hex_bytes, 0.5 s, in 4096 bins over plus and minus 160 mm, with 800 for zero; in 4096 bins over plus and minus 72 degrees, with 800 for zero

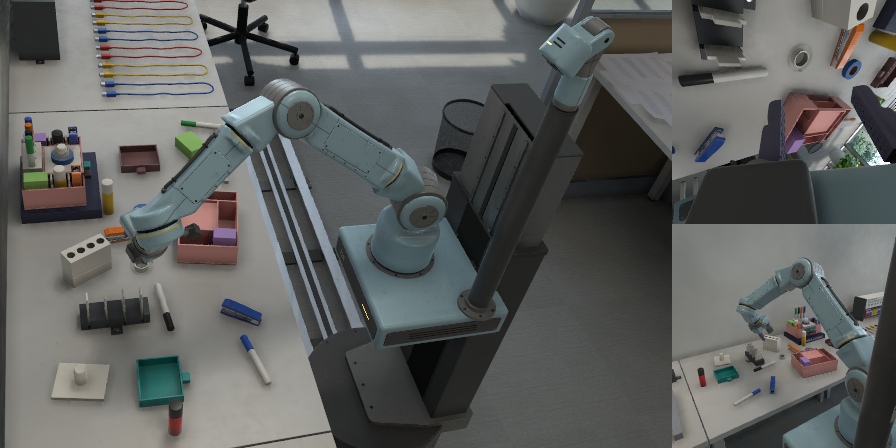R -208 1163 1095, -20 89 40, -63 -43 65, 56. Base. Camera 1313, 11 67 73, 99 -16 0

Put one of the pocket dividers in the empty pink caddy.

D178037C2A00970A9C376800800800
